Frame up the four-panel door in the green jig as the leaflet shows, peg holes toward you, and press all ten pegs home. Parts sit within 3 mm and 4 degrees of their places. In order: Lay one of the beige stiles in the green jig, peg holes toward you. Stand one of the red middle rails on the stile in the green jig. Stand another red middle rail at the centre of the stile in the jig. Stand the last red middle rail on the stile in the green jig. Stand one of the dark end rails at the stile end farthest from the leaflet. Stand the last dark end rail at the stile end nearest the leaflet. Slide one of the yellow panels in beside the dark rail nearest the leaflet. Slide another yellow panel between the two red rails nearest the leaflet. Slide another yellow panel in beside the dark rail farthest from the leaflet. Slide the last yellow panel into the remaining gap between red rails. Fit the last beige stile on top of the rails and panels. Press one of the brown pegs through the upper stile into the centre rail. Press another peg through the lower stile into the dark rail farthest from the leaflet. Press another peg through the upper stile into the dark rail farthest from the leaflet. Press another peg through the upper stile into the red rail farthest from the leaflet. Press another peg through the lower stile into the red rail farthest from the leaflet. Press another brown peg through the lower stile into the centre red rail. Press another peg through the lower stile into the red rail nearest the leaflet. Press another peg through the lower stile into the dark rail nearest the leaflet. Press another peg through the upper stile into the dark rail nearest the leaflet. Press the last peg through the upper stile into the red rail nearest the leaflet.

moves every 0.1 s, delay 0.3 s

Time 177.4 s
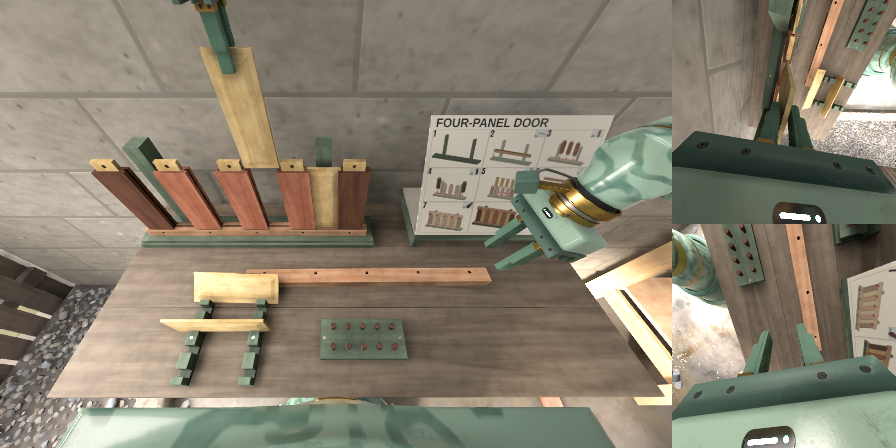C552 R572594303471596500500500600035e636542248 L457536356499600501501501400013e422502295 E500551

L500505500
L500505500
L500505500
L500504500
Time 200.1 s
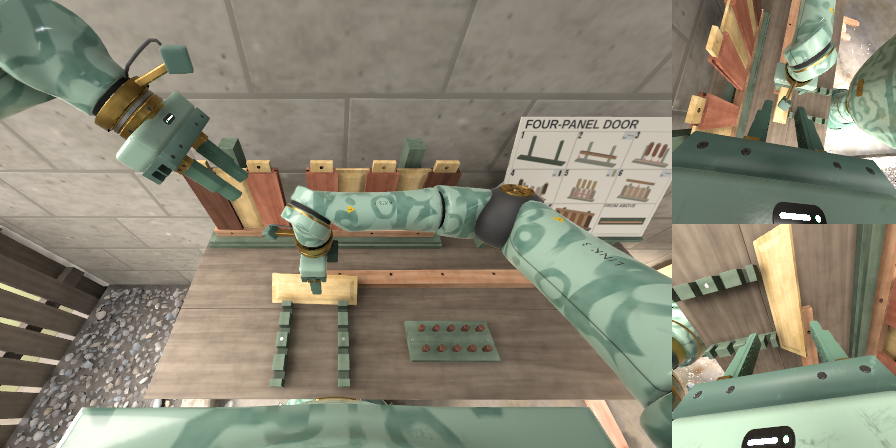C552 R487627308499600499500501600069e562567303 L463564315561579501500502400032e375537274 E500551

hold
L501500499
hold
R500501500
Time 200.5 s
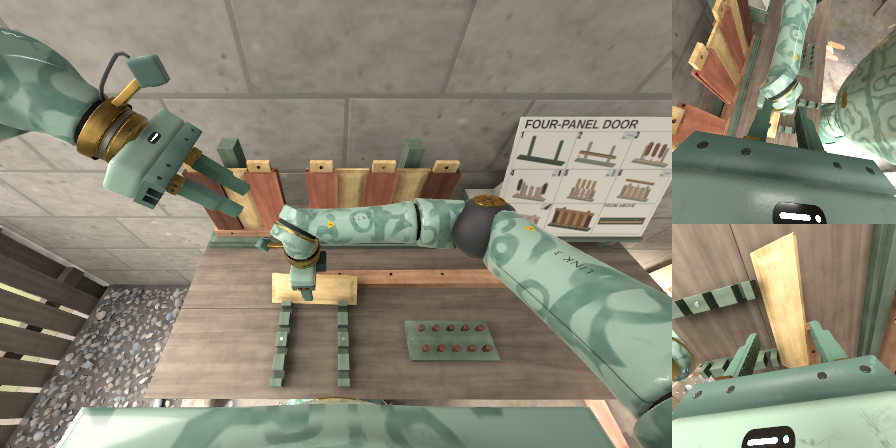C552 R483636309500600500500500600069e555570301 L466563308570571502501502400032e370541267 E500551

R501507500
R501514501
R501519501
R500521500
R500521500
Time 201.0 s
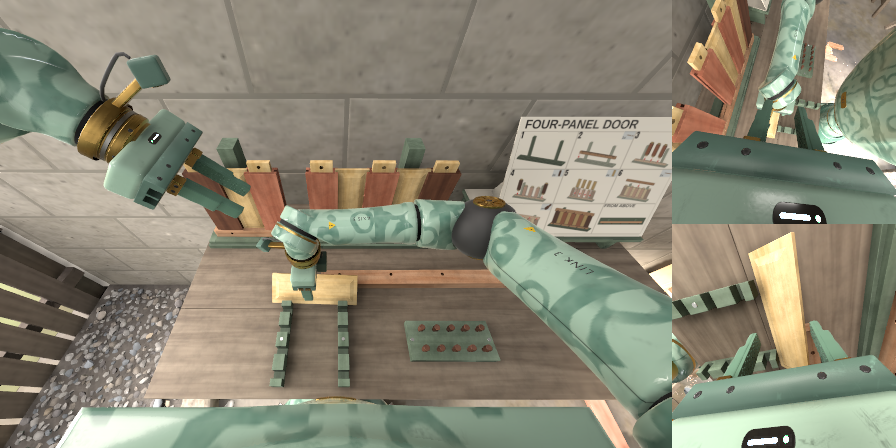C552 R483637309500600500500500600069e555571301 L466563308570571501501501400032e370541267 E500551

R500517499
R501509497e499500500
R501501494e500495503
R500496493e501495503
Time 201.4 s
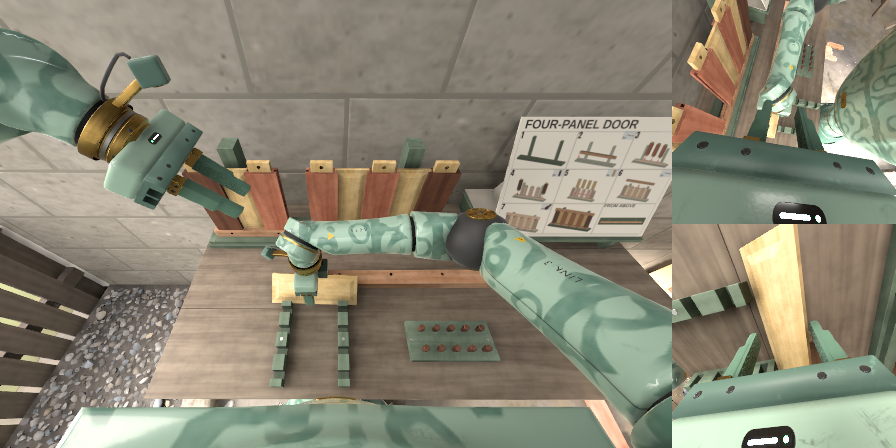C552 R483646309500600500500500600069e554576298 L466563308570571501501501400032e370541267 E500551

R500494493
R500493493
R500493492
R500494492
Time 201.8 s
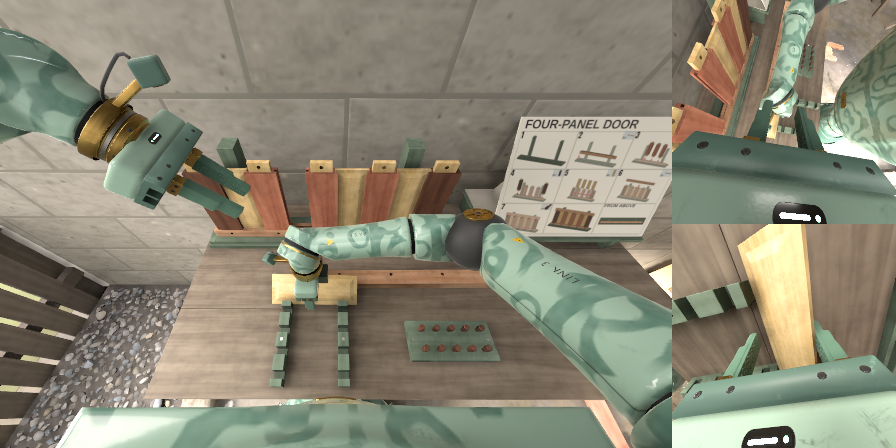C552 R483648307500600500500500600070e554575299 L466563308570571501501501400032e370541267 E500551

R500495492500500500483
R500494495
R501493497499500500472
R500494500
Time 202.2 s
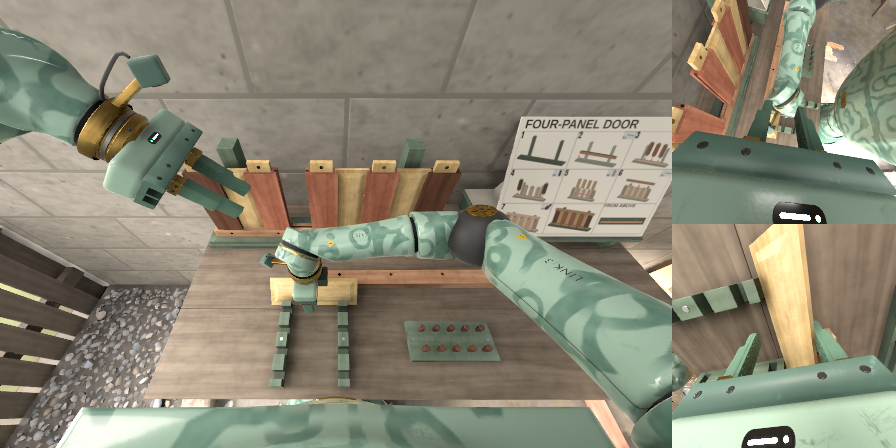C552 R483645304500600501500499600069e554574299 L466563308570571501501501400032e370541267 E500551

R500496500500500500484
hold
R500498500500500500482
R500498500
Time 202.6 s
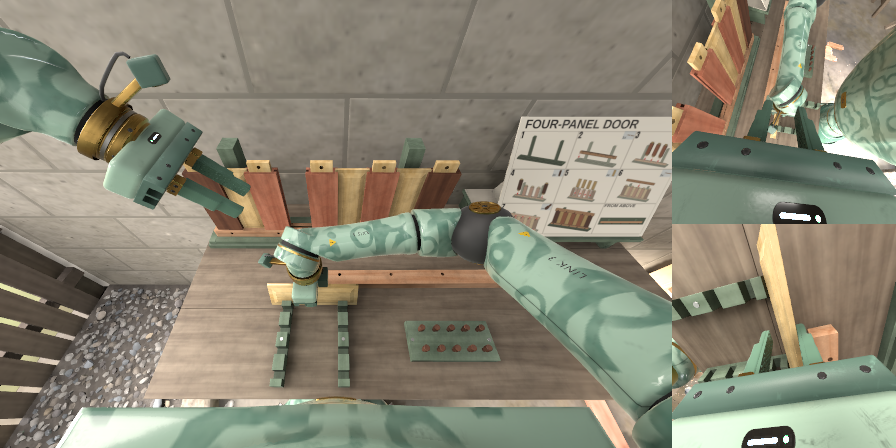C552 R483642303500600500500500600020e555573300 L466563308570571501501501400032e370541267 E500551

hold
hold
hold
hold
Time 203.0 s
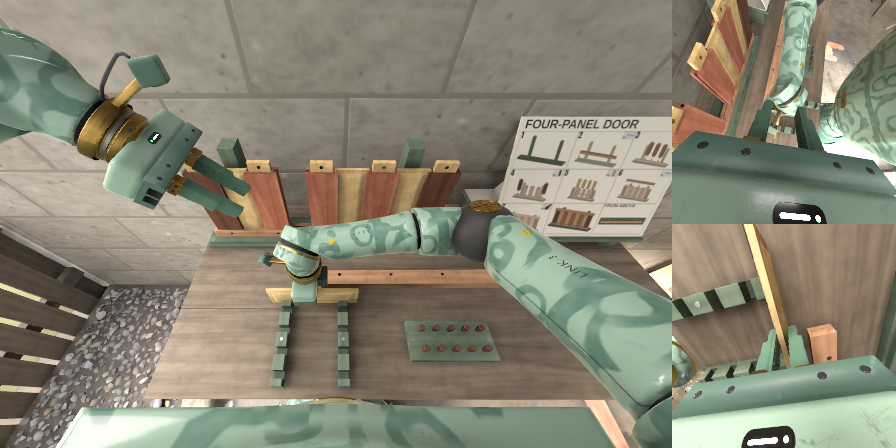C552 R483642303500600500500500600013e555572300 L466563308570571501501501400032e370541267 E500551

R500487500
R500474500
R501459500
R502451501500500501500
R508451503500500507500
R516458505499500513500e543493501 L502500500
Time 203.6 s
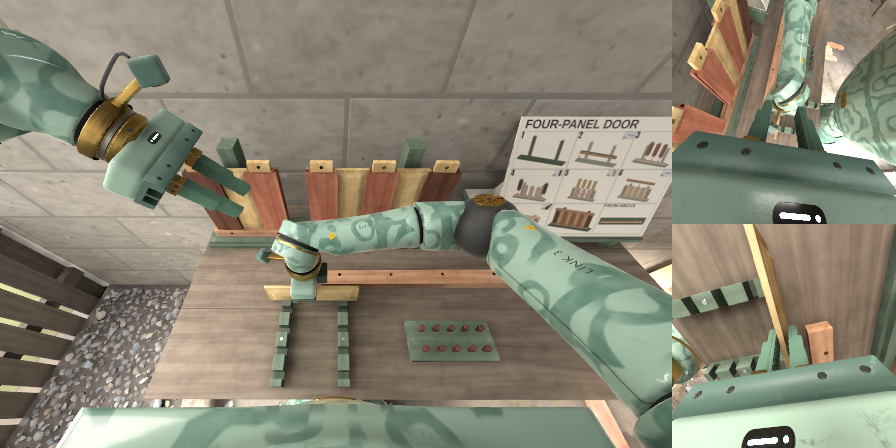C552 R483637303499600500500500600013e556569302 L466563308570571501501501400032e370541267 E500551

R521465506499500518500 L510501502
R522471507500500519500 L519504504
R522473506500500519500 L529507507
R522473506500500519500 L535509510
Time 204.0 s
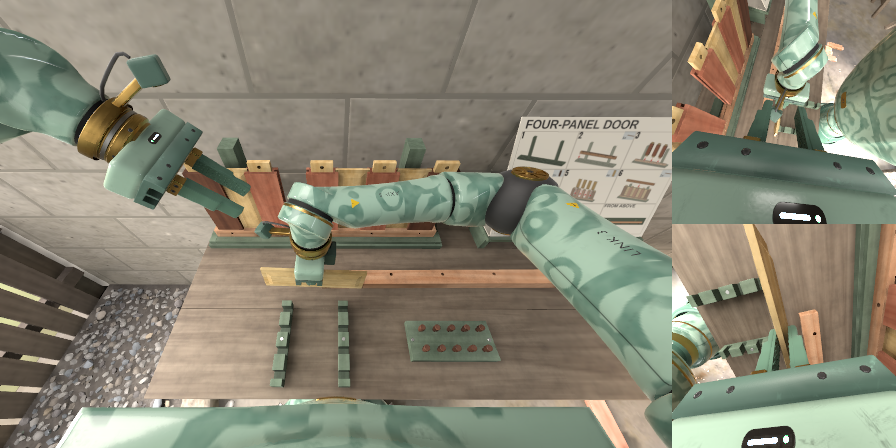C552 R488615305486599500500500600013e572561303 L467563308570571501501501400032e371541268 E500551

R523472506500500520500 L533507509
R522473507500500520500 L524505506
R522472506500500519500 L513502502
R521473505500499518500 L503500500500500499500
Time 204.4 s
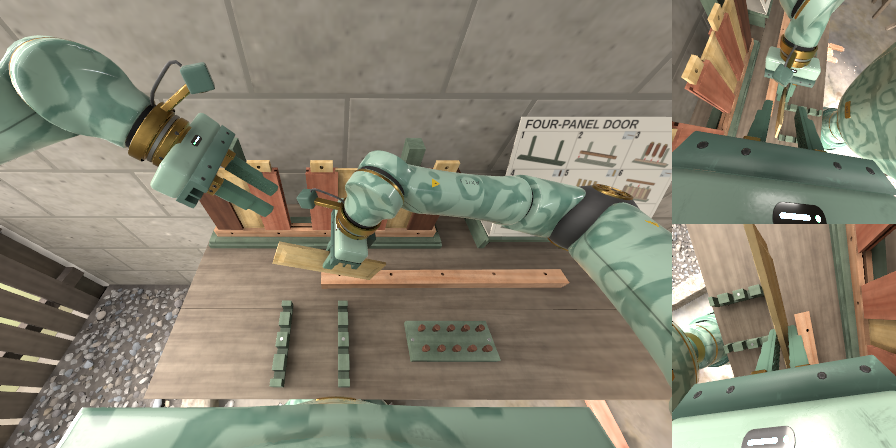C552 R496605308462592501501500600013e589564298 L478566311570571501500501400032e377543277 E500551

R517477505500499516500
R512484504499500512500
R506491502
R502497501500500502500
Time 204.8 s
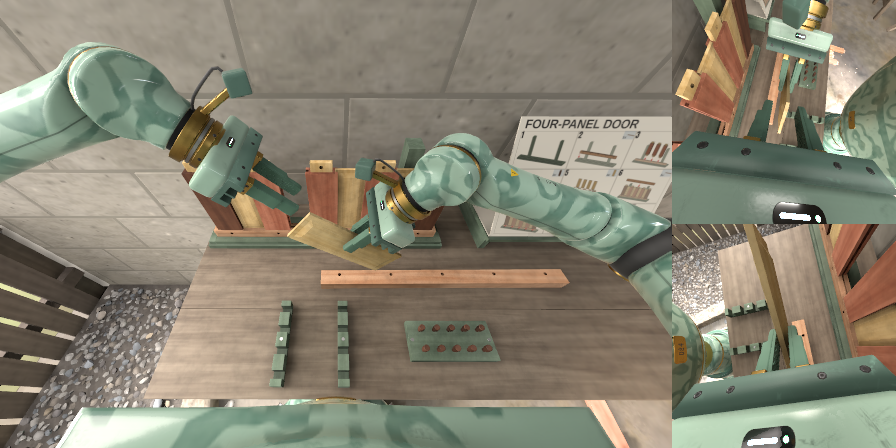C552 R507592311435576501500499600013e609568283 L484567313571571501500501400032e381544282 E500551

R500499500
hold
L502500499
L507504499500499500500
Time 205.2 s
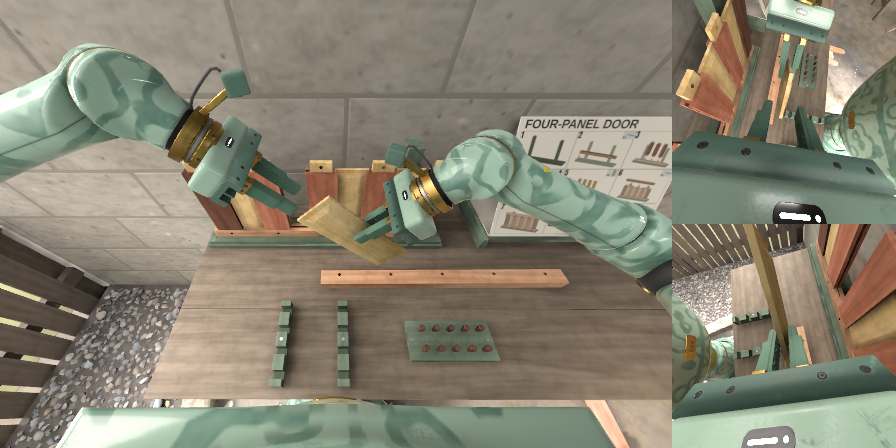C552 R509589312429571500500500600013e612568281 L484567313571571501500501400032e381544282 E500551

L514509499
L518515499e512503511
L520518499
L518517499
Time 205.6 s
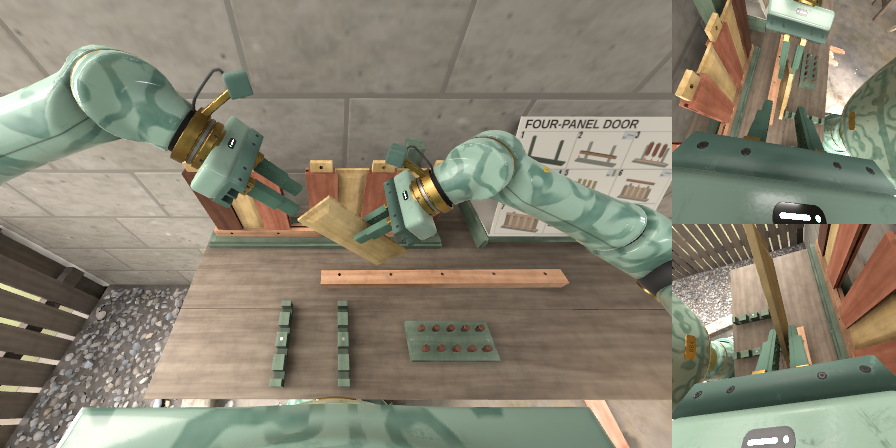C552 R509589312429571500500500600013e612568281 L485568313571571501501501400032e382544283 E500551

L514514499
L508508499
hold
hold
